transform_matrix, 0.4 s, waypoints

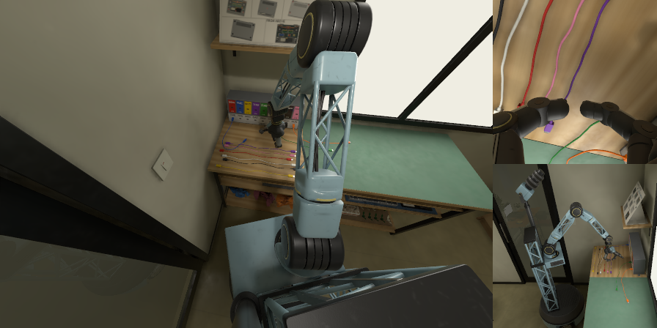R 679 -143 845, 5 -13 -99, 100 0 5, 13, tips 0 -20 158, 30 125 157, 0 17 160, -30 125 157. Base. Camera 11 188 1626, 56 -12 -82, -21 -98 0
matrix: 0.005 0.999 0.051 0.679 0.992 0.001 -0.126 -0.143 -0.126 0.052 -0.991 0.845; gripper: 0.013; thumb: 0.000 -0.020 0.158; index: 0.030 0.125 0.157; middle: 0.000 0.017 0.160; ring: -0.030 0.125 0.157
base: 0.000 0.000 0.000

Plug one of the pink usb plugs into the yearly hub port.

matrix: 0.358 0.934 -0.006 0.611 0.925 -0.356 -0.131 -0.204 -0.125 0.041 -0.991 0.816; index: 0.030 0.125 0.156; ring: -0.030 0.124 0.156
base: 0.000 0.000 0.001
